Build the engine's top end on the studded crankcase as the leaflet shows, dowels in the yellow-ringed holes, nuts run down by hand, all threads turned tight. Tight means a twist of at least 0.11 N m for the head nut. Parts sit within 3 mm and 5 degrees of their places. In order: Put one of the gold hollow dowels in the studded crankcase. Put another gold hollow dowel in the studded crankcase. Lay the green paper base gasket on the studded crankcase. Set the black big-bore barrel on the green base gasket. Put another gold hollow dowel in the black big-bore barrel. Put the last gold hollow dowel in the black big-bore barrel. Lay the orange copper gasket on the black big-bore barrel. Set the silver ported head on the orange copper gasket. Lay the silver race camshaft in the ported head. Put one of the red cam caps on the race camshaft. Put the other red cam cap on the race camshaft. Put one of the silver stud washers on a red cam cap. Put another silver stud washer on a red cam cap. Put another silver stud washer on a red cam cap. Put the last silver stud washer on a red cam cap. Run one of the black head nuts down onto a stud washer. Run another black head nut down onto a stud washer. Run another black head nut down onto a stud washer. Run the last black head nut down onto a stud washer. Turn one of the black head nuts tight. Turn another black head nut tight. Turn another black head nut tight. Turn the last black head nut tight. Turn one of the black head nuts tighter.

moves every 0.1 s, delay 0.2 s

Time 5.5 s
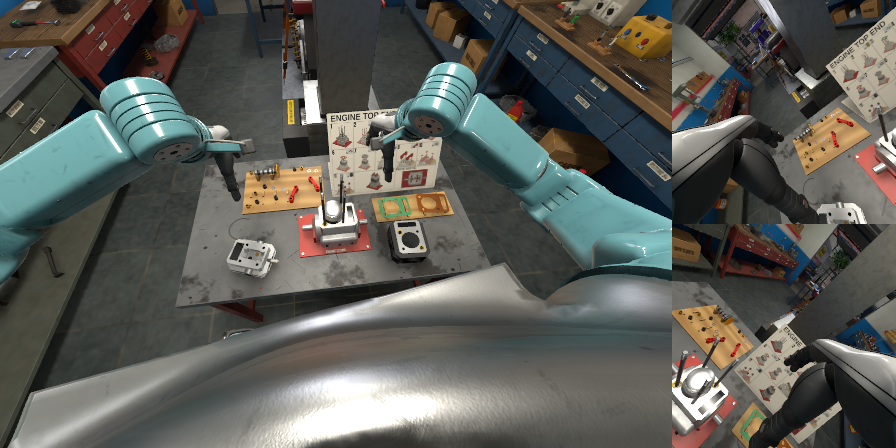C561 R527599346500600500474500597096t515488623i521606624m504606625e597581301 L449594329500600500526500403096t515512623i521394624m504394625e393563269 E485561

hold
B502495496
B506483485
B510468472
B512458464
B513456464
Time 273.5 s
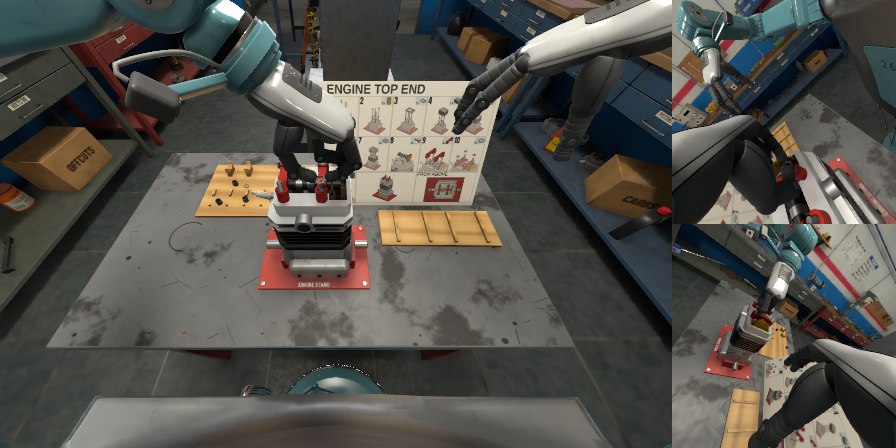C555 R556546312500600500413500550096t516488623i521605624m504606626e629527261 L497559305500600500400500496003t518467607i518442608m507455565e404521290 E500555

hold
L500502501499501500500
L500504501
L501505501499500501500
L500505500
L500506500
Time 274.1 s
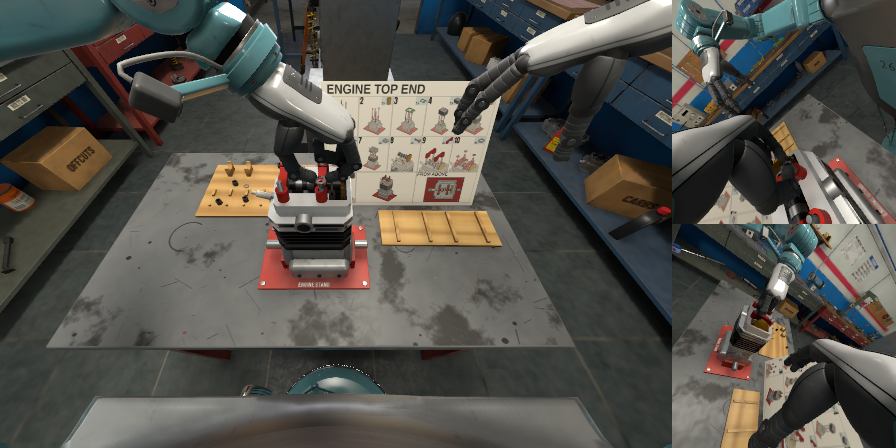C555 R556546312500600500413500550096t516488623i521605624m504606626e629527261 L497560306500600499400500496003t518467607i518442608m507455565e405522291 E500555

L500506500
L500506500
L500505500
L500503500
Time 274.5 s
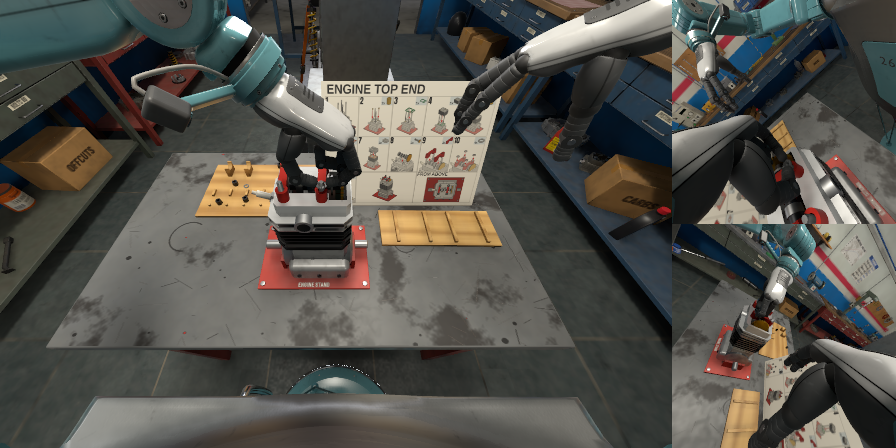C555 R556546312500600500413500550096t516488623i521605624m504606626e629527261 L498563306499600499400499496003t518467607i518442608m507455565e405523291 E500555

hold
hold
Lt499498499i501504498
Lt500499499i500501499
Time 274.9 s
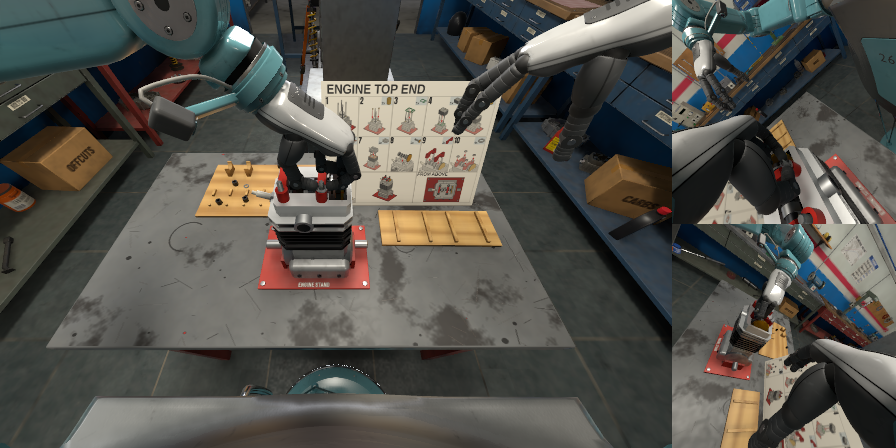C555 R556546312500600500413500550096t516488623i521605624m504606626e629527261 L498564306499600499400499496003t518467607i518442608m507455565e405523291 E500555

Lt500501500i500499500
Lt500502500
Lt500503501i500498500
Lt500506500i499493500m500501503
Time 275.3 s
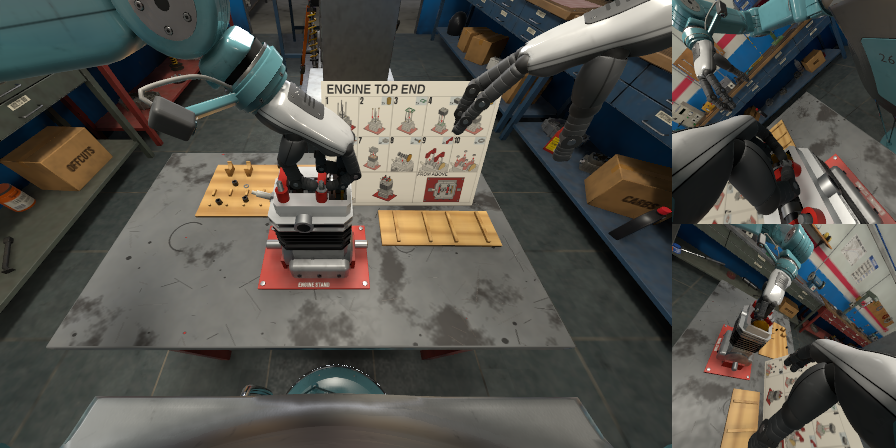C555 R556546312500600500413500550096t516488623i521605624m504606626e629527261 L498564306499600499400499496004t518468607i518442608m507455565e405523291 E500555

Li499492499m500501505
Lt500503499m500500506
Lm499500506
Li500499500
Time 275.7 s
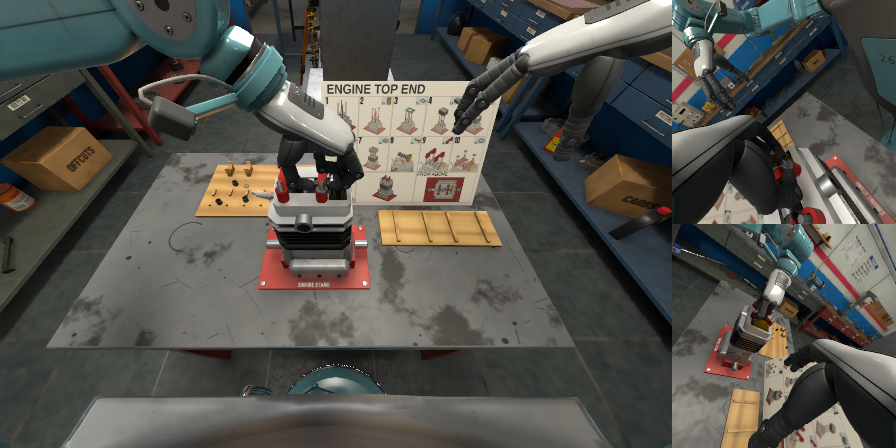C555 R556546312500600500413500550096t516488623i521605624m504606626e629527261 L498564306499600499400499496011t518473607i518436608m507456567e405523291 E500555

Lm500501503
hold
Lm500500501
hold
L500499500
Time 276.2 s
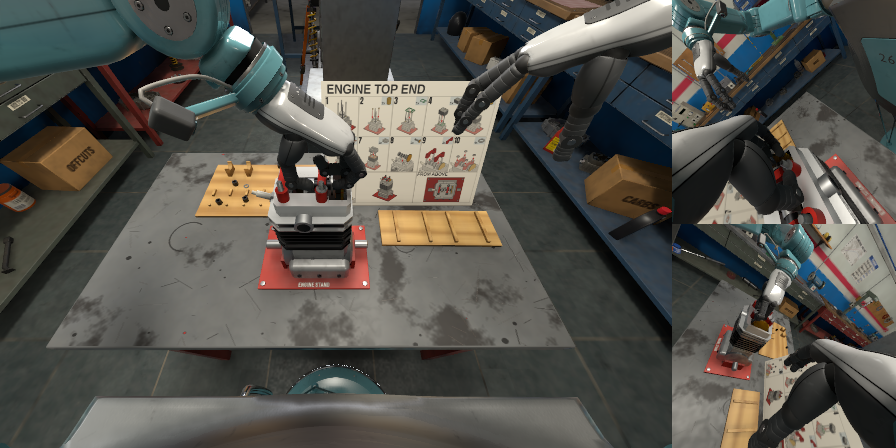C555 R556546312500600500413500550096t516488623i521605624m504606626e629527261 L498564306499600499400499496013t518474607i517433607m506457574e405523291 E500555

L500492500
L499484501
L493481507500497500500
L486483514500494500500
L475490525500489500500e484497489
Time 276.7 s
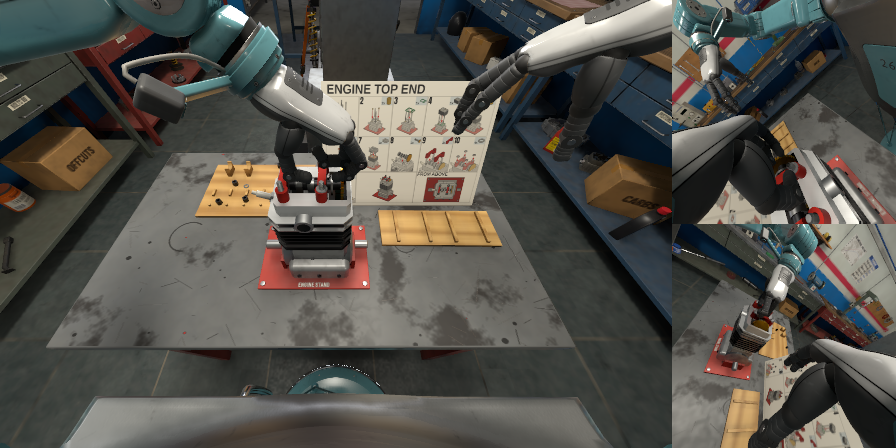C555 R556546312500600500413500550096t516488623i521605624m504606626e629527261 L497559306499600499400499496014t518474607i517433607m506457574e405522291 E500555

L467498534500486500500e480499486
L464505537501485500500e480505487
L465512535501485500500
L468524532500486500500
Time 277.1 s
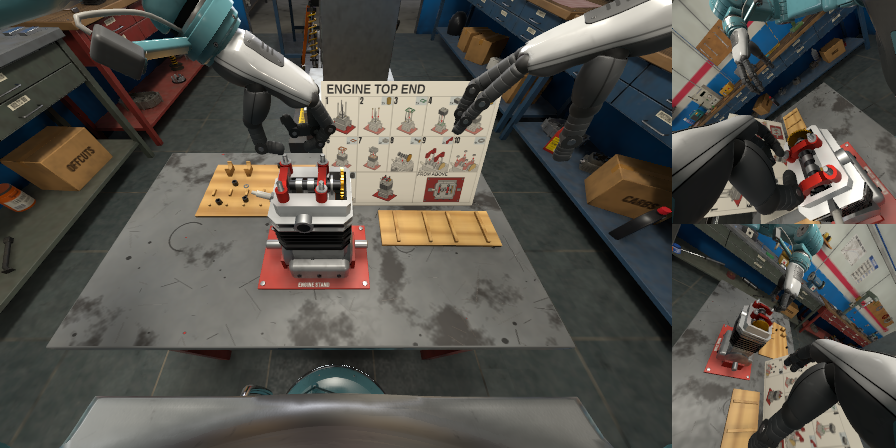C555 R556546312500600500413500550096t516488623i521605624m504606626e629527261 L483557320500600499403500476014t518474607i517433607m506457574e397522285 E500555

L472533529500488500500
L473537527501489500500
L473537527501489501500
L474537527501488501500e493514496
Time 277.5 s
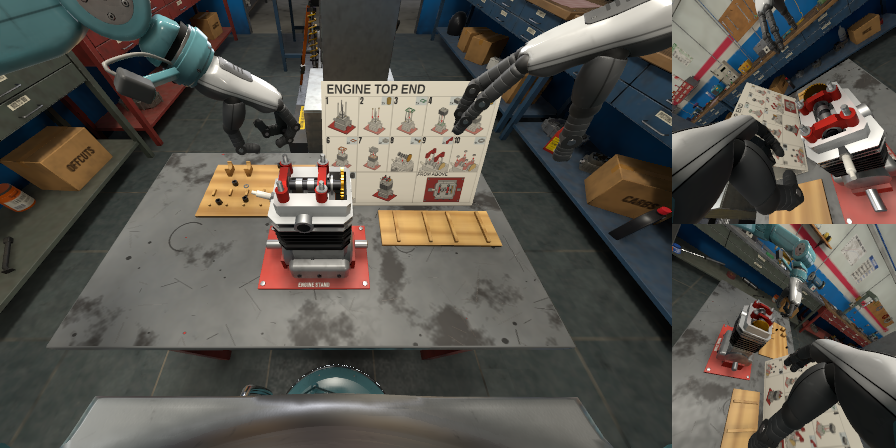C555 R556546312500600500413500550096t516488623i521605624m504606626e629527261 L470569333500600499409500458014t518474607i517433607m506457574e391529282 E500555

L474537527500488500500e495512497
L473537527500489500500e496514498
L473537527501489500500e498515499
L473537527501488500500e500515501
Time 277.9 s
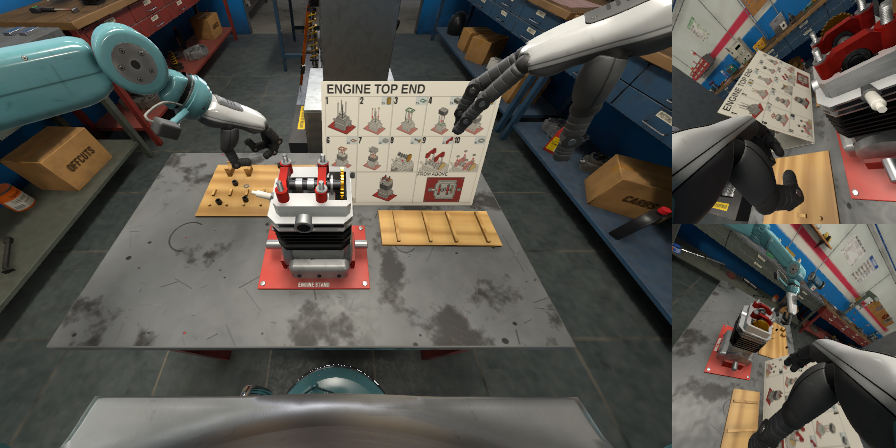C555 R556546312500600500413500550096t516488623i521605624m504606626e629527261 L460583343500600499417500444014t518474607i517433607m506457574e389534281 E500555

L473537527501488500500e502515503
L474538527501489501500
L474537527501489501500
L474536526501489500500
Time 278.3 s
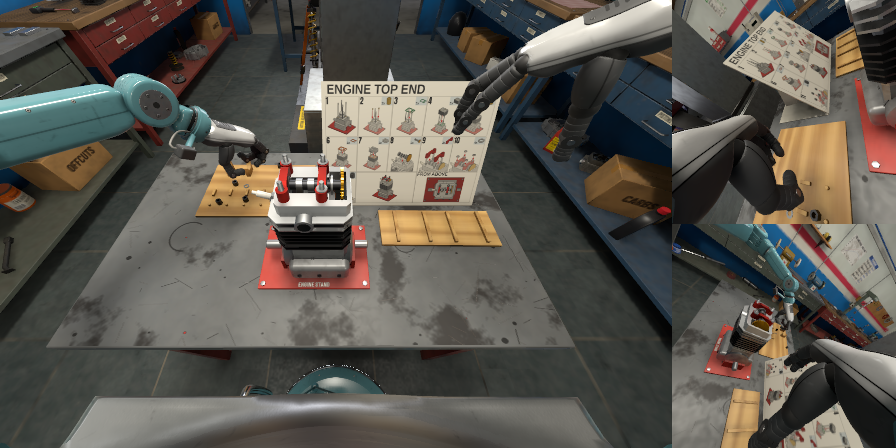C555 R556546312500600500413500550096t516488623i521605624m504606626e629527261 L447602356500600499429500430014t518474607i517433607m506457574e390542282 E500555

L475535525501489500500
L479530522501491500500
L484522517501493500500
L491512510501496500500
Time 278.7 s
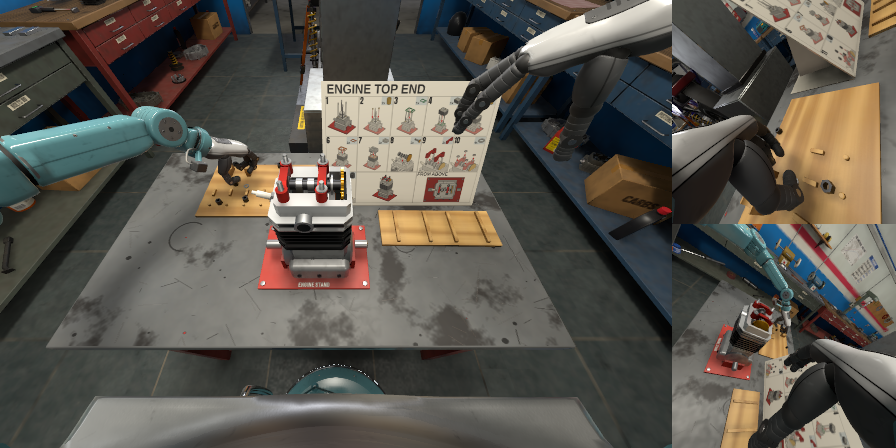C555 R556546312500600500413500550096t516488623i521605624m504606626e629527261 L436617367500600500441500419014t518474607i517433607m506457574e394550285 E500555

hold
hold
hold
hold
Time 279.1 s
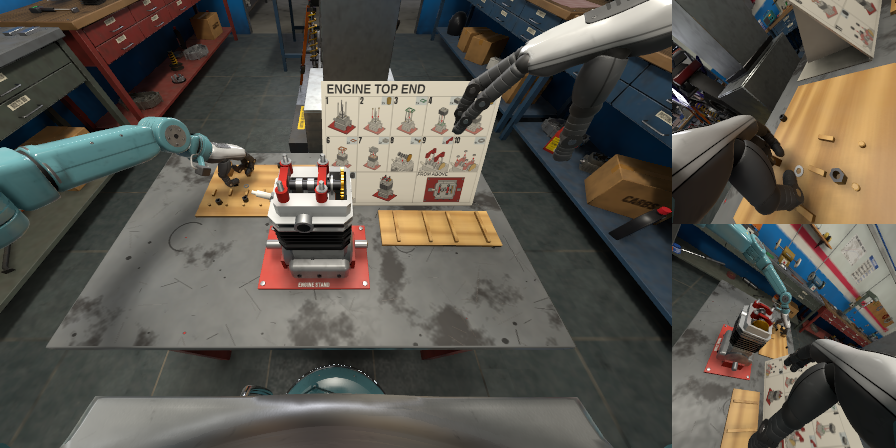C555 R556546312500600500413500550096t516488623i521605624m504606626e629527261 L434620369500600500444500417014t518474607i517433607m506457574e395552286 E500555

L500509501500499501500t500499500
L501517501
L501520500e506507503
L500517500500499500500
L499510500
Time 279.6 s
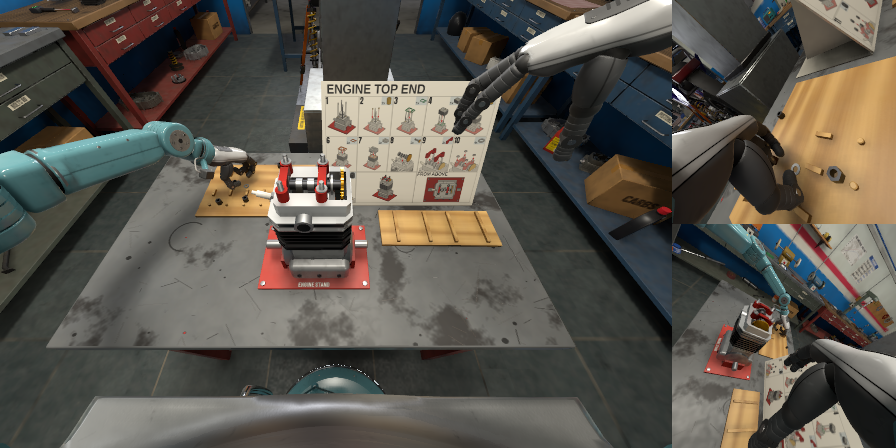C555 R556546312500600500413500550096t516488623i521605624m504606626e629527261 L434624370500600500444500417013t518473607i517433607m506457574e397554287 E500555

L500504500
hold
hold
hold
Lt500495500i500504501
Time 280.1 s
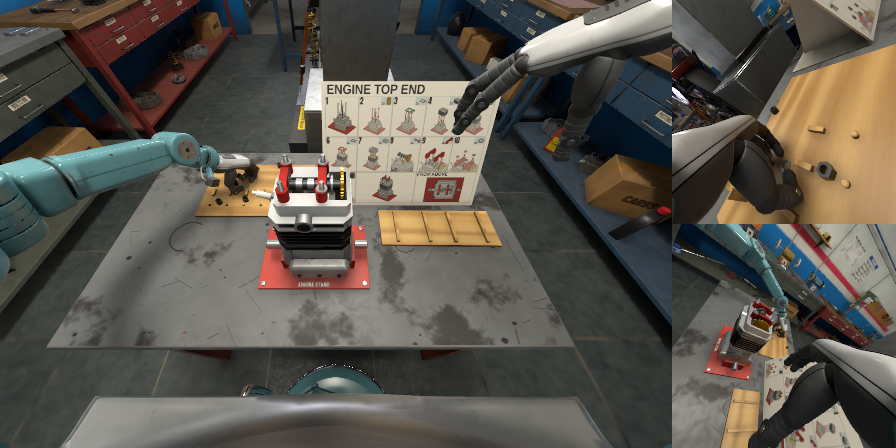C555 R556547312500600500413500550096t516488623i521605624m504606626e629527261 L434628370499600500445500416013t518473606i518433607m506457574e397556287 E500555

hold
Li500504501
Li501505500
Lt500499500
Lt500499500i501505500
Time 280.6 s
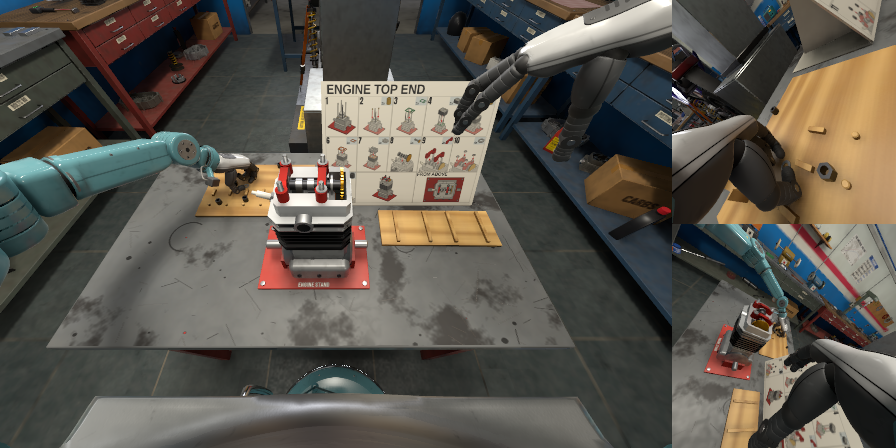C555 R556547312500600500413500550096t516488623i521605624m504606626e629527261 L434628370500600501445500416006t518468606i518437608m506457574e397556287 E500555

Lt500498500i500504501
Lt500497500i500504501
Lt500500499i500501499
Lt500498498i500502498m500500498
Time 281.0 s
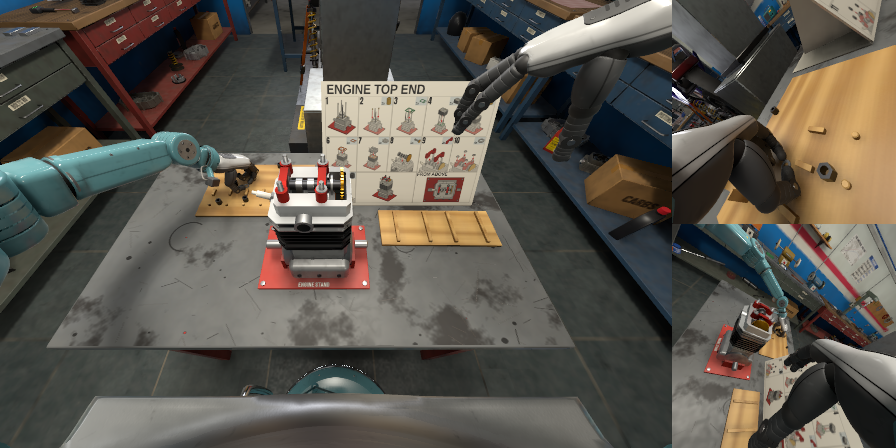C555 R556546312500600500413500550096t516488623i521605624m504606626e629527261 L434628370500600501445500416003t518467607i518441608m506457574e397556287 E500555

L499502500m500500497
Lt500496498i500504499m500500497
Lm500500497
Lt500497499i500503499m500500497
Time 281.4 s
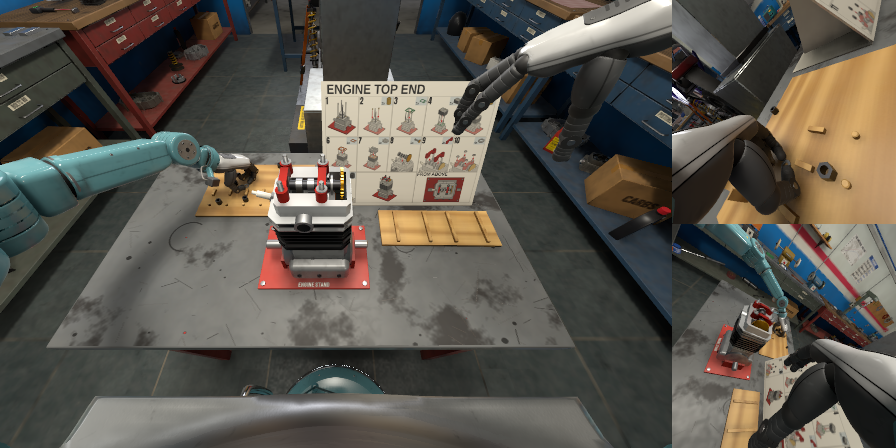C555 R556546312500600500413500550096t516488623i521605624m504606626e629527261 L434628370500600500445500416003t518467606i518442607m506457571e397556287 E500555

Lm500500497
Lm500500497
Lm500500497
L500498500m500500497
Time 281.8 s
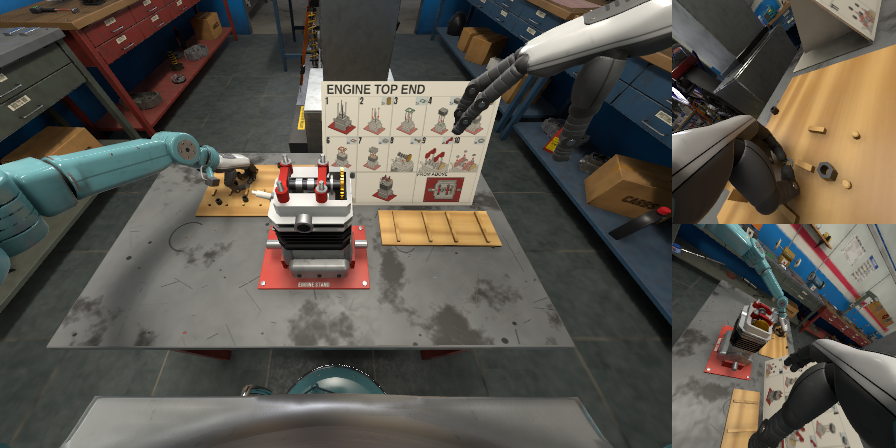C555 R556546312500600500413500550096t516488623i521605624m504606626e629527261 L434628370500600500445500416003t518467606i518442607m506456568e397556287 E500555

L500494500
L500486500m500499499
L500477499t500499499i500502500m500499500
L505470493500503500500m500500502
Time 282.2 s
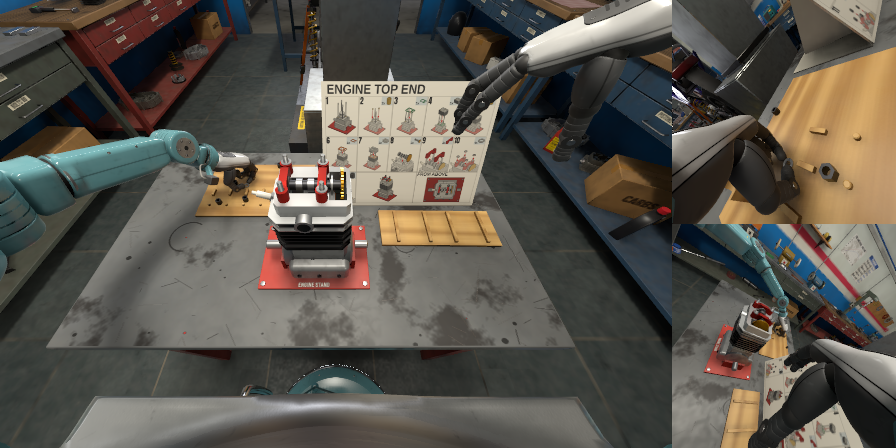C555 R556546312500600500413500550096t516488623i521605624m504606626e629527261 L434626370499600500445500416003t518467607i518442607m506456565e397555287 E500555

L513466483500507500500i500502499
L519464474499509500500t500498499i501503499
L522463471499510500500e486479489
L523463470499511500500e488480489
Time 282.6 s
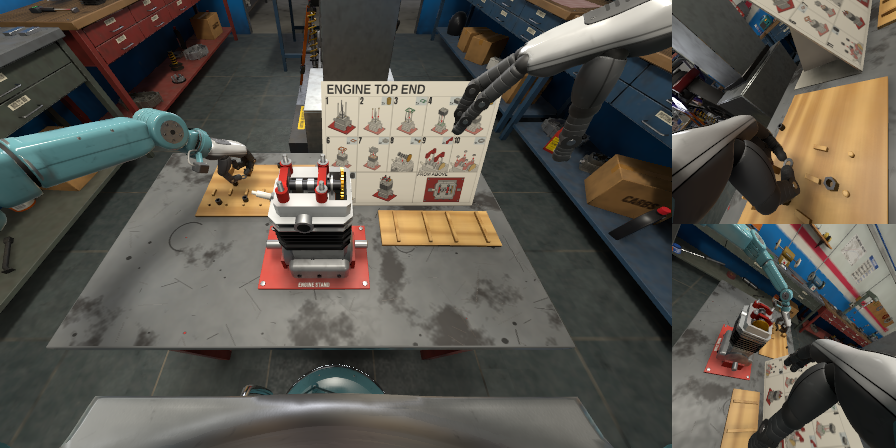C555 R556546312500600500413500550096t516488623i521605624m504606626e629527261 L439611363499600500438500421002t518467606i518442608m506456567e391547283 E500555

L523463470499511499500t500497499i500504498e490483490
L522463470499511499500e493484493
L522463470499511500500t500496498m500500499
L523463470499511500500
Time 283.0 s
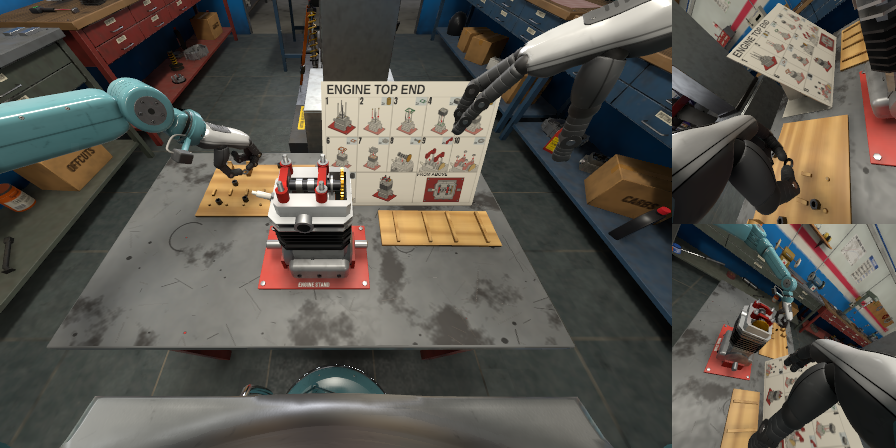C555 R556547312500600500413500550096t516488623i521605624m504606626e629527261 L448597352500600501428500431002t518467607i518442608m506456567e387541280 E500555

L523463470499511499500m500499498
L523463470499511499500i501505497
L523463471499512500500
L523463471499512500500e503482500
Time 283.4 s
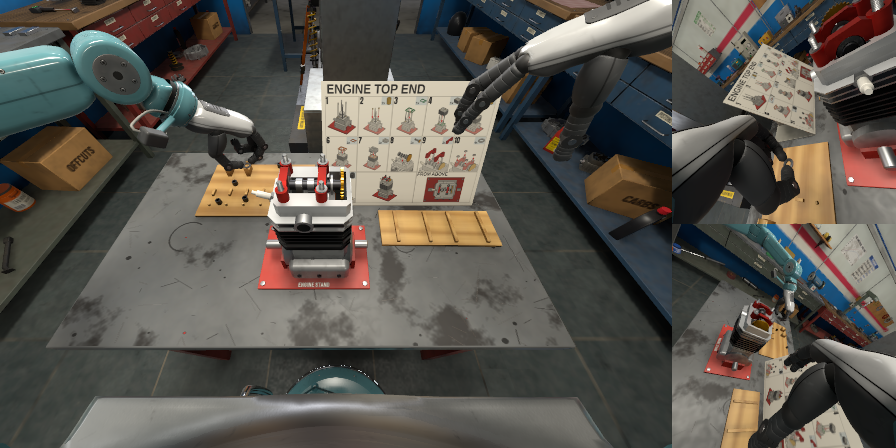C555 R556546312500600500413500550096t516488623i521605624m504606626e629527261 L457581339500600500418500443003t518467607i518442608m506456565e385534277 E500555

L523463470500511500500
L523464469500511500500
L523467469499511500500
L525477467499512500500
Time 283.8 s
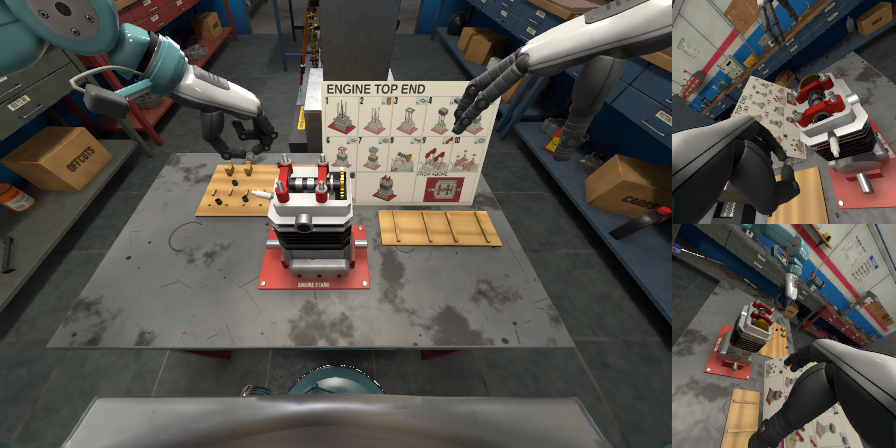C555 R556546312500600500413500550096t516488623i521605624m504606626e629527261 L467564326499600501409500458003t518467607i518442608m506455565e386527277 E500555

L527492464499513500500
L525503467499512500500
L519507474499510499500i501504498e505499505
L512506484499506499500t501497499e504498503
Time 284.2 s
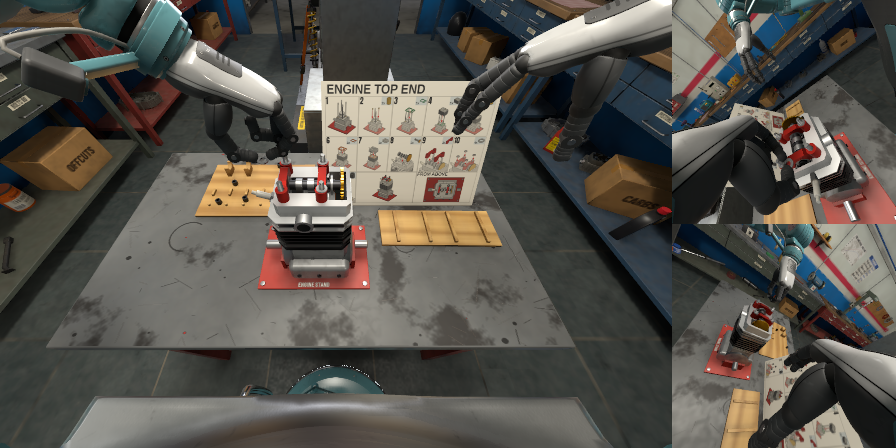C555 R556546312500600500413500550096t516488623i521605624m504606626e629527261 L479557310499600500403499477003t518467607i518442608m506455565e391523280 E500555

L505503493t500498499i500503498m500500501
L502501499500501500500m500501502
L500500500t500497499
Lm500500502
